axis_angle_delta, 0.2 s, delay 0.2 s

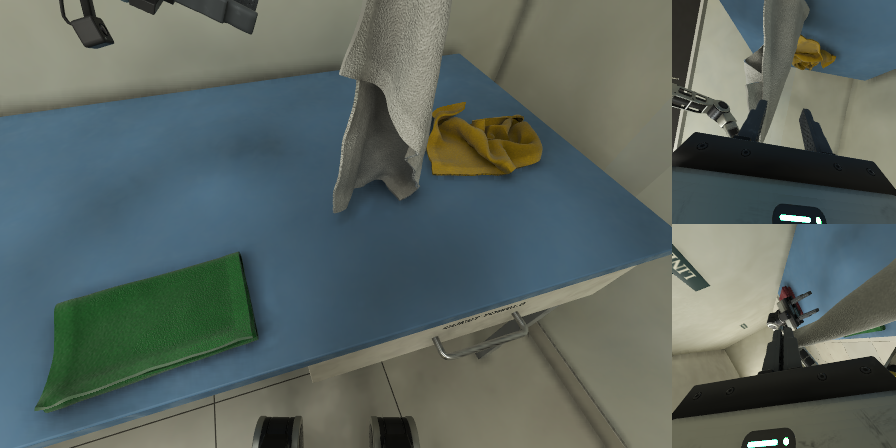R 507 -93 1275, 17 90 -41, -20 -37 -91, 2. L 501 99 1109, 12 -88 -47, 99 13 0, 46. Base. Head 0 52. Camera 116 0 1225, 62 0 -79, 0 -100 0

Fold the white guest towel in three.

right position: -0.1 0.0 0.0; rotation: 0.17 -0.94 0.30 0.1; gripper: 0.0
left position: -3.6 -3.6 -0.5; rotation: -0.09 -0.03 1.00 10.5; gripper: 3.9
base: 0.0 0.0 0.0
